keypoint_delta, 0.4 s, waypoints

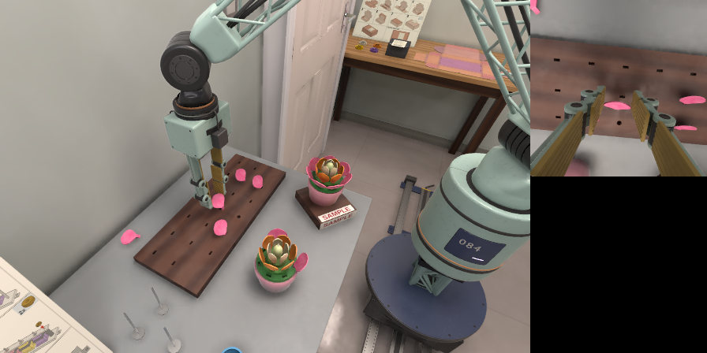R -122 552 524, 4 100 -3, 50 0 86, 45. Camera 636, 2 68 73, 100 -3 0

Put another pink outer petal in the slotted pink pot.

R568463406507499499514498484
